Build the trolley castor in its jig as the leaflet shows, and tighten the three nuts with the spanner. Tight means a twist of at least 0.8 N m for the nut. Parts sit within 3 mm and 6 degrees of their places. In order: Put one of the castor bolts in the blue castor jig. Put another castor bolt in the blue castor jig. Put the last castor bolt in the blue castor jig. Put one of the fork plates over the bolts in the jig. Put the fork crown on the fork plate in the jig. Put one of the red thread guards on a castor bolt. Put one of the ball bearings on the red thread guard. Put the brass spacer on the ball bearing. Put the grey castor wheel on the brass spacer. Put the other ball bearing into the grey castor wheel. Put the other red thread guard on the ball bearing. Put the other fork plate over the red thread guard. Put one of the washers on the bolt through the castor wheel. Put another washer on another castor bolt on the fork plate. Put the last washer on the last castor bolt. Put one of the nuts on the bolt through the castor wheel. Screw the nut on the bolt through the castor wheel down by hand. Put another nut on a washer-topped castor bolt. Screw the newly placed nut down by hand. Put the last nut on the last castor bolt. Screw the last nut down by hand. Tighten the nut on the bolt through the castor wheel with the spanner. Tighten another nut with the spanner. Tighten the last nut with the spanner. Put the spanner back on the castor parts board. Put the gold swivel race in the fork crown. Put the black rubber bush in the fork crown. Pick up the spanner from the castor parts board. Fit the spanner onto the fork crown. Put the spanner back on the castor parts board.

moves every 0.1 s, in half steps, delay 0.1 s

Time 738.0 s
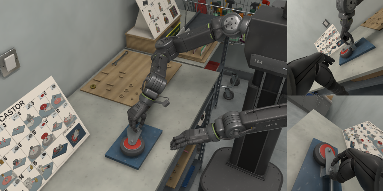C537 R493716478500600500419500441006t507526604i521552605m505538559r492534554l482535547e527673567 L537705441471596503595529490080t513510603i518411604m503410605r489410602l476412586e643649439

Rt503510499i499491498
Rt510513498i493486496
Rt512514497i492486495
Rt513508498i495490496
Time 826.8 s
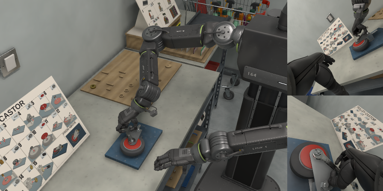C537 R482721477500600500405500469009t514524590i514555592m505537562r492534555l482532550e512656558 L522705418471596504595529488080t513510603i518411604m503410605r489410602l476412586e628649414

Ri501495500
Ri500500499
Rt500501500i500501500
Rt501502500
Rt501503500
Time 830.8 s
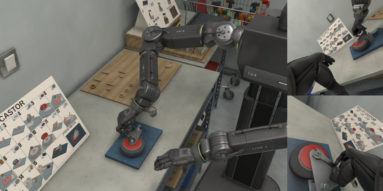C537 R482721477499600500405500469001t515531590i515554592m505537562r492534556l482533550e512656558 L522705418471596504595529488080t513510603i518411604m503410605r489410602l476412586e628649414

Rt501506497i501492496
Ri501494497r500500497
Rm500500497r500500498l501501498
Rr500500498
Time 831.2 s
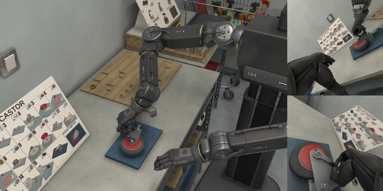C537 R482721477500600500405500469000t515533589i515550590m505537559r492534552l482533548e512656558 L522705418471596504595529488080t513510603i518411604m503410605r489410602l476412586e628649414

Rt500504498i501496498m500500497r500500498l501500498
Rt500505498i501495498m500500497r500500498l500500498
Rr500500498
hold
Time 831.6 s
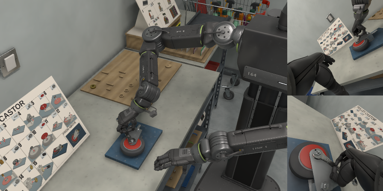C537 R482721477500600500405500469000t515534589i515550591m506537555r492534550l482534545e512656558 L522705418471596504595529488080t513510603i518411604m503410605r489410602l476412586e628649414

Rm500500498r500501498l500500498
R503498500
R503496500
R503494500
R503492500m500501499r499501499l500501500
R503492500
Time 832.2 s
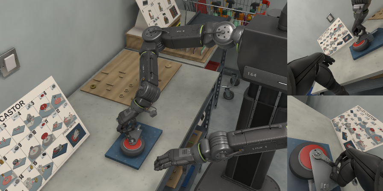C537 R482721477500600500405500469000t515534590i515550591m506537553r492535548l482534543e512656558 L522705418471596504595529488080t513510603i518411604m503410605r489410602l476412586e628649414

R503492500
R504490502
R504490502
R503488500
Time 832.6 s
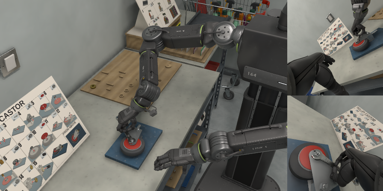C537 R482720477500600500405500469000t515534590i515550591m506538552r491536547l482535543e512656558 L522705418471596504595529488080t513510603i518411604m503410605r489410602l476412586e628649414

R503488500
R501488501t501505497i501494497r500501500
R501488501
R503490500
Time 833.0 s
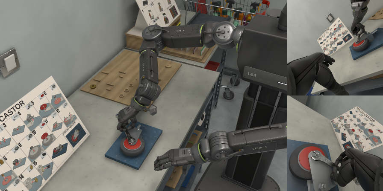C537 R482718477500600500405500469000t514534589i515549591m506538552r491536547l482535543e512655558 L522705418471596504595529488080t513510603i518411604m503410605r489410602l476412586e628649414

R504490502t501506497
Rt501505498
hold
Rt500499502i500499502m500499510r500498508l500498507
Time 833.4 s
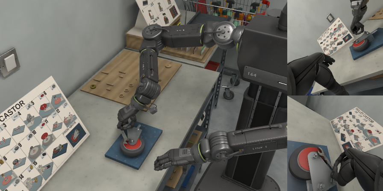C537 R482717477499600500405500469000t515536588i516546590m506538552r491536547l482535543e512655558 L522705418471596504595529488080t513510603i518411604m503410605r489410602l476412586e628649414

Rt500500502i500498502
Ri500497501
Rt500500499i500499500
Rt500504498i500497498m499500500l501500500
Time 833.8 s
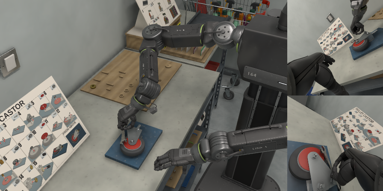C537 R482717477500600500405500469000t515535591i516545592m506537562r491534555l482533549e512655558 L522705418471596504595529488080t513510603i518411604m503410605r489410602l476412586e628649414

Rt501505497i501495497m500500498r500500498l501500498
R501492501t500501499i500499499m500500499r500500499l501500499
R500484503500502500500t500491501i499508500
R496476511500512500500t499485500i498515500m500500501r500500501l500500501
R493474519500522500500t499484501i498514500
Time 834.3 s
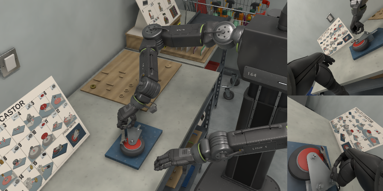C537 R482716477500600500405500470000t515532590i515549591m505537561r492534554l482533549e512654559 L522705418471596504595529488080t513510603i518411604m503410605r489410602l476412586e628649414

R488476526500528500500t499489501m500500501r500500501l500500501
R487478530500530500500t500495500m500500501
R487482530500528500500
R488484526500524500500
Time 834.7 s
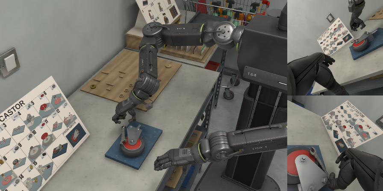C537 R479712482500600500401500486018t514518591i514561591m505537562r492534555l482533550e512652560 L522705418471596504595529488080t513510603i518411604m503410605r489410602l476412586e628649414

R492488518
hold
hold
hold
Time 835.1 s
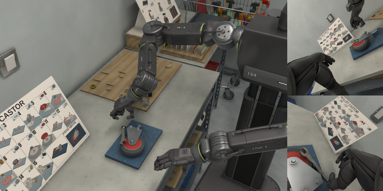C537 R478710485500600500400500494018t514518590i514561591m505537562r492534555l482533550e512651561 L522705418471596504595529488080t513510603i518411604m503410605r489410602l476412586e628649414

hold
Rt509504502i500505502m500500504r500499501
Rt529519501i500526506m499506524r500499513l500500504
Rt540536492i502546499m497540542r498516537l498504521
Rt532548479i505546490m499578527r494558541l490531537
Rt507550471i507531485m499578500r494584513l487563522
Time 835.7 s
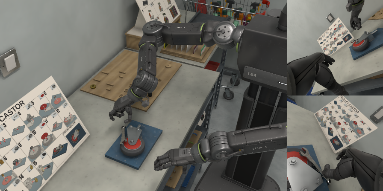C537 R478710485500600500400500494019t543535592i513588598m504546591r491534573l480532558e512651561 L522705418471596504595529488080t513510603i518411604m503410605r489410602l476412586e628649414

Rt492536476i507512491m500548483r496565491l487561501
Rt491518488i504504497l491534488
Rt496504499i500494506m500499501r500506495
Rt498489508i493471520m499469515r501484510l499497502
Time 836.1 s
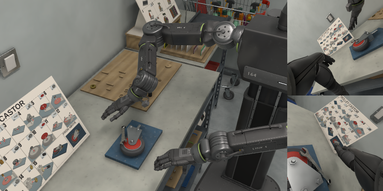C537 R478710485500600500400500494023t551585562i522618584m503624591r485616588l468597578e512651561 L522705418471596504595529488080t513510603i518411604m503410605r489410602l476412586e628649414

Rt491477512i492443523m500429504r503444511l503469511
Rt480467507i496436513m502423473r506423483l511441497
Rt471462496i500451501m503451458r505441461l513444472
Rt479474494i500476497r504475463l503469466
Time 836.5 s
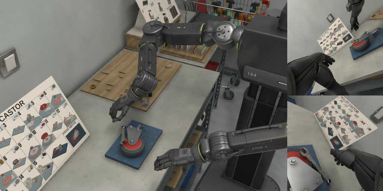C537 R478710485500600500400500494000t540565574i514565608m503552594r488558596l477564587e512651561 L522705418471596504595529488080t513510603i518411604m503410605r489410602l476412586e628649414

Rt487485495i500491498l504492479
Rt496497498m500499496r500499494l503500494
Rt499499499r500500496l501500496
R502504506500496503500t499499499
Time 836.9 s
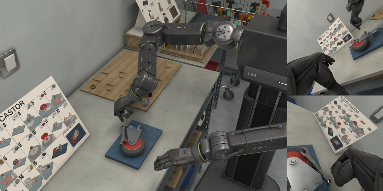C537 R478710485500600500400500494000t519538569i514541605m506537564r492533559l480532553e512651561 L522705418471596504595529488080t513510603i518411604m503410605r489410602l476412586e628649414

R501510513498488504500i500499500
R501518523500480506500
R501522528498476507500
R501524531498474507500
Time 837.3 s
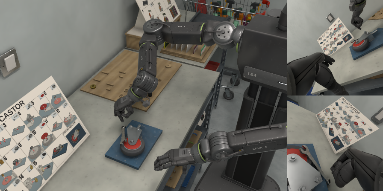C537 R477712486498600500401498488000t518537568i514540605m505536562r492533556l481532550e512649563 L522705418471596504595529488080t513510603i518411604m503410605r489410602l476412586e628649414

R501526531498472507500
R501526531499472508500i500501500
R504526531499472508500
R504520529498476507500
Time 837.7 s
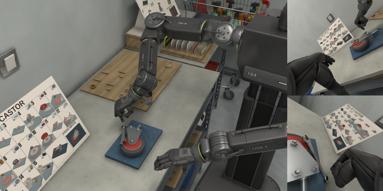C537 R477717492494600498404493472000t518537568i515539604m505536562r492533556l481532550e514644568 L522705418471596504595529488080t513510603i518411604m503410605r489410602l476412586e628649414

R504516523497480505500
R503510516498486504500i500501501
hold
hold
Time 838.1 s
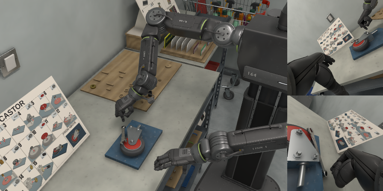C537 R477721496490599496409490459000t518537568i515539604m505536562r492533556l481532550e516640571 L522705418471596504595529488080t513510603i518411604m503410605r489410602l476412586e628649414

hold
R501506501
R503514503
R501522504
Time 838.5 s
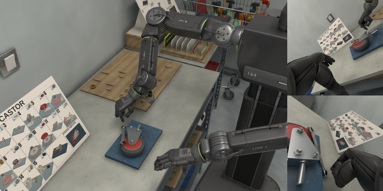C537 R477721496490599496410489458000t518537568i515540604m505536562r492533556l481532550e516640571 L522705418471596504595529488080t513510603i518411604m503410605r489410602l476412586e628649414

R498526504
R498524504
R500520503
R500512503500500500500
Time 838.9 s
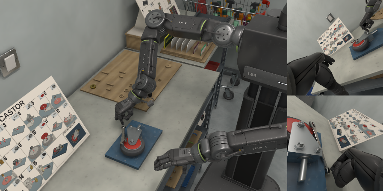C537 R476726497490599496410489458000t518537568i515540604m505536562r492533556l481532550e515643570 L522705418471596504595529488080t513510603i518411604m503410605r489410602l476412586e628649414

hold
hold
R503498500
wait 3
R503500500
R504502499
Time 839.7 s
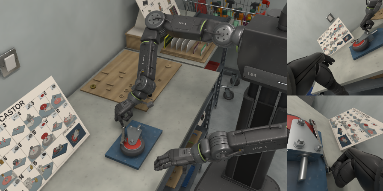C537 R476727497490599496410490458000t518537568i515540604m505536562r492533556l481532550e515644570 L522705418471596504595529488080t513510603i518411604m503410605r489410602l476412586e628649414

R504506499
R504506499
R504506499
R504506499
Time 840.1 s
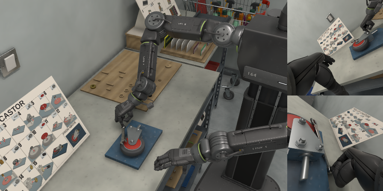C537 R476729496490599496410490458000t518537568i515540604m505536562r492533556l481532550e515644569 L522705418471596504595529488080t513510603i518411604m503410605r489410602l476412586e628649414

R504508499
R504508499
R504508499i500499500
R504508499
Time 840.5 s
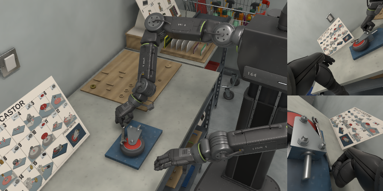C537 R476730496490599496410490458000t518537568i515540604m505536562r492533556l481532550e515646569 L522705418471596504595529488080t513510603i518411604m503410605r489410602l476412586e628649414

hold
R503498500i499502500
hold
hold
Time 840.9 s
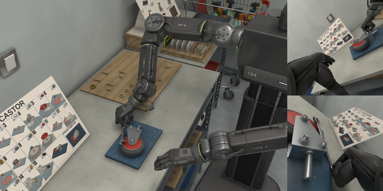C537 R476731496490599496410490459000t518537568i515539604m505536562r492533556l481532550e515646569 L522705418471596504595529488080t513510603i518411604m503410605r489410602l476412586e628649414

hold
hold
Ri499503501
hold
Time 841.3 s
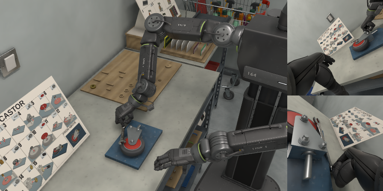C537 R476731496490599496410490458000t518537568i515539604m505536562r492533556l481532550e515646569 L522705418471596504595529488080t513510603i518411604m503410605r489410602l476412586e628649414

Ri499503501
hold
hold
hold
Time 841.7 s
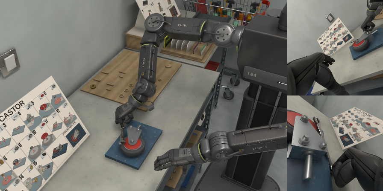C537 R476731496490599496410490458000t518537568i514542605m505536562r492533556l481532550e515646569 L522705418471596504595529488080t513510603i518411604m503410605r489410602l476412586e628649414

R501498504
R501500507
R499502511i500499500
R496502514
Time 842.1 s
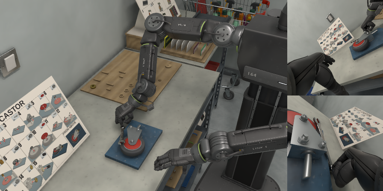C537 R476731497490599496410490458000t518537568i514542605m505536562r492533556l481532550e515646569 L522705418471596504595529488080t513510603i518411604m503410605r489410602l476412586e628649414

R493500517
R492500521
R489498523i500499500
R488496526
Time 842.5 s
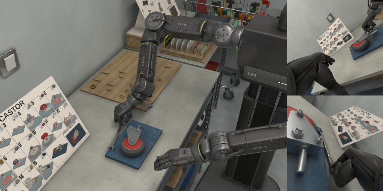C537 R475731500490599496410490458000t518537568i514541605m505536562r492533556l481532550e515645570 L522705418471596504595529488080t513510603i518411604m503410605r489410602l476412586e628649414

R487496528
R487498530
R487498530
R488498529
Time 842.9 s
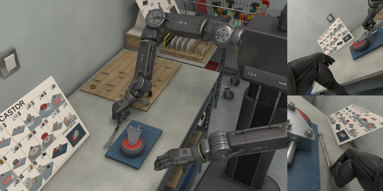C537 R472731504490599496410490458000t518537568i515539604m505536562r492533556l481532550e516642571 L522705418471596504595529488080t513510603i518411604m503410605r489410602l476412586e628649414

R488498529i500501500
R490498531
R490498531
R488498529
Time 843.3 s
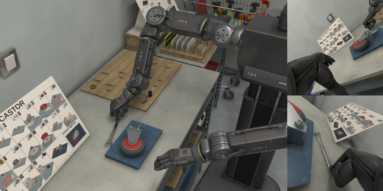C537 R469731509490599496410490458000t518537568i515538604m505536562r492533556l481532550e516639572 L522705418471596504595529488080t513510603i518411604m503410605r489410602l476412586e628649414

R488498529i500501500
R488500529
R488500529i500501500
R487500530i500501500
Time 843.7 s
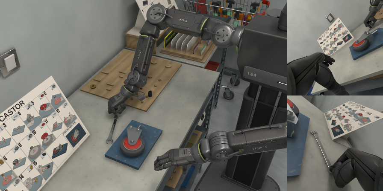C537 R467731514490599496410490458000t518537568i515538604m505536562r492533556l481532550e517637573 L522705418471596504595529488080t513510603i518411604m503410605r489410602l476412586e628649414

R487498530i499503501
R487498530i499504501
R488498529i499503501
R488498529i499503501
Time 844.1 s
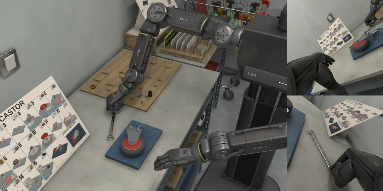C537 R464732520490599496410490458000t518537568i515539604m505536562r492533556l481532550e517635574 L522705418471596504595529488080t513510603i518411604m503410605r489410602l476412586e628649414

R490498528i499503501
R491498526
R493498522
R494498521
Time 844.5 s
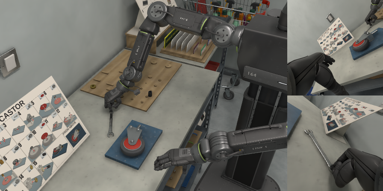C537 R462732524490599496410490458000t518537568i514542605m505536562r492533556l481532550e518634575 L522705418471596504595529488080t513510603i518411604m503410605r489410602l476412586e628649414

R495498518
R496496514i500499500
R499496508
hold
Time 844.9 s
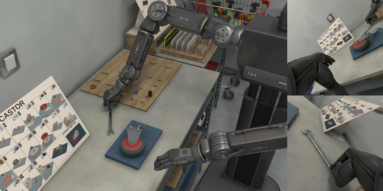C537 R460731527490599496410490458000t518537568i514541605m505536562r492533556l481532550e518633575 L522705418471596504595529488080t513510603i518411604m503410605r489410602l476412586e628649414

Ri500499500
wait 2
R503486500
R504470496
R511452482500496500500
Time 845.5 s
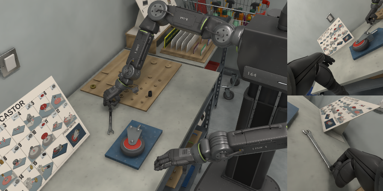C537 R460731527490599496410490458000t518537568i514540605m505536562r492533556l481532550e518633575 L522705418471596504595529488080t513510603i518411604m503410605r489410602l476412586e628649414

R519440464500494497500
R528436438500490497500
R535440413502488496500
R542448396502486496500
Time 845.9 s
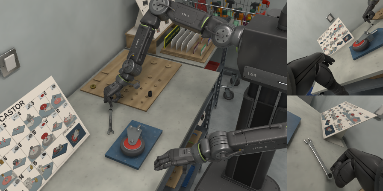C537 R462722522491600496411490456000t518537568i514540604m505536562r492533556l481532550e519626575 L522705418471596504595529488080t513510603i518411604m503410605r489410602l476412586e628649414

R548454391503486495500
R551460388503484495500
R552466387503484495500
R552474387502484496500
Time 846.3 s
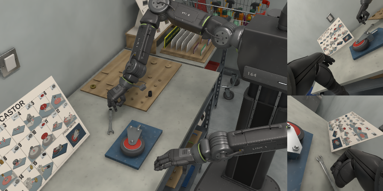C537 R470713503494600498415494448000t518537568i514540604m505536562r492533556l481532550e517626572 L522705418471596504595529488080t513510603i518411604m503410605r489410602l476412586e628649414

R552482387500486494500
R554488386500486494500
R554490386502486496500
R551494394502486496500
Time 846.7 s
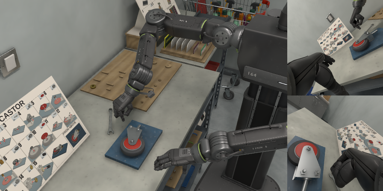C537 R479710482498600499419497441000t518537568i514540604m505536562r492533556l481532550e514645568 L522705418471596504595529488080t513510603i518411604m503410605r489410602l476412586e628649414

R543498406500488497500
R533504428
R523506450500496500500
R514506474
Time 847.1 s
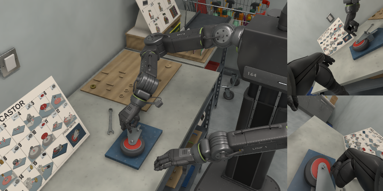C537 R487710465500600500424500435000t518537568i514540604m505536562r492533556l481532550e514665556 L522705418471596504595529488080t513510603i518411604m503410605r489410602l476412586e628649414

hold
hold
hold
hold
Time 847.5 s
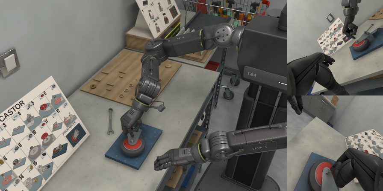C537 R488711462500600500424500435000t518537568i514540604m505536562r492533556l481532550e514668553 L522705418471596504595529488080t513510603i518411604m503410605r489410602l476412586e628649414

Rt499501506i499508502
Rt498494523i498524504
Rt496474535i497538502l501500500
Rt495455528i499538498
Rt497460512i500527495
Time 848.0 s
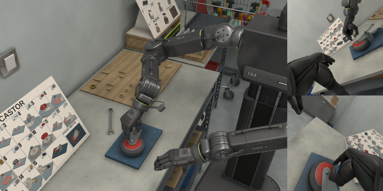C537 R488711462500600500424500435017t515523599i512569608m505536562r492533556l481532550e514668553 L522705418471596504595529488080t513510603i518411604m503410605r489410602l476412586e628649414

hold
Rt500491498
Rt500496499
hold
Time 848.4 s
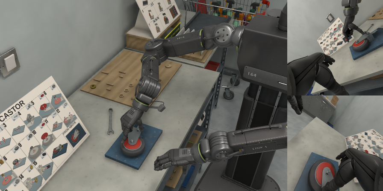C537 R488711462500600500424500435058t513490603i512585605m505536562r492533556l482532550e514668553 L522705418471596504595529488080t513510603i518411604m503410605r489410602l476412586e628649414

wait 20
R501500501t500506501i500499500
R501504501t500512501i500493500
R501508501t500516501i500489500
R503510500t500513500
R501512501t500513500i500491499
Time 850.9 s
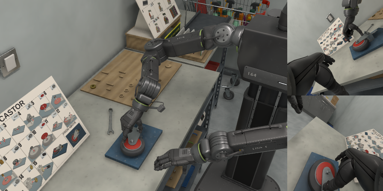C537 R488712462500600500424500435043t513501604i512577606m505536562r492533556l482532550e514669553 L522705418471596504595529488080t513510603i518411604m503410605r489410602l476412586e628649414

R500514500t500513500i500488500
R501516501t500512500i500488500
R503514500t500509500i500489500
R503512500t500502499i501495499r500500499
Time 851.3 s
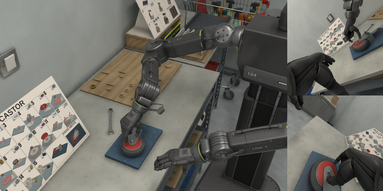C537 R488714462500600500424500435021t513516604i512563605m505536562r492533556l482532550e515670553 L522705418471596504595529488080t513510603i518411604m503410605r489410602l476412586e628649414

R503510500t501514496i502484496m500500498r500500498l501501498
R503506500t500502500i500498500m500501500r500501500l501500500
R503504500t500506499i500494499r500501500l500500499
Rt501516495i502485494m500500498r500500498l500500498
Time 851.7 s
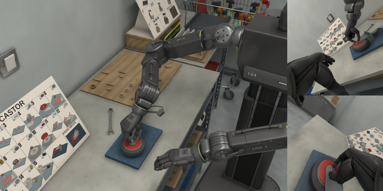C537 R488717462500600500424500435004t513527603i514551603m505536561r492534555l482533549e515671553 L522705418471596504595529488080t513510603i518411604m503410605r489410602l476412586e628649414

Rt500500501i500501501m500500501r499500500l500500501
Rt500493502i499509503r500500501l500500501
Rt500492502i499510503
Ri499505501
